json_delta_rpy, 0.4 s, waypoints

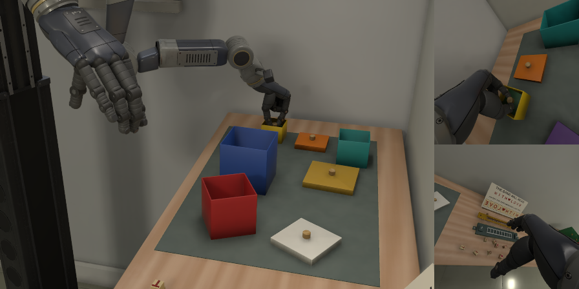R 463 -240 357, 0 0 -100, 100 0 0, 96, tips 15 -12 123, 21 106 124, 4 106 125, -13 107 122, -28 104 102. L 333 500 48, 0 -1 -100, -47 -88 1, 5, tips 13 -31 125, 17 -57 126, 7 -45 64, -10 -42 57, -22 -42 52. Base. Camera 966 -708 625, -51 74 -43, 82 57 0

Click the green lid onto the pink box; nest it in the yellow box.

{"right": {"position": {"x": -0.1, "y": -0.3, "z": 0.0}, "rotation": {"roll": 0.0, "pitch": -0.1, "yaw": 0.0}}, "left": {"position": {"x": 0.1, "y": 0.9, "z": 1.3}, "grip": 0.00, "thumb": {"thumb_x": 1.4, "thumb_y": -8.6, "thumb_z": -2.1}, "index": {"index_x": 0.9, "index_y": 8.9, "index_z": -3.0}, "middle": {"middle_x": -0.1, "middle_y": 0.6, "middle_z": 0.6}, "ring": {"ring_x": -0.2, "ring_y": -0.2, "ring_z": -0.3}, "little": {"little_x": 0.5, "little_y": 0.5, "little_z": 0.3}}}
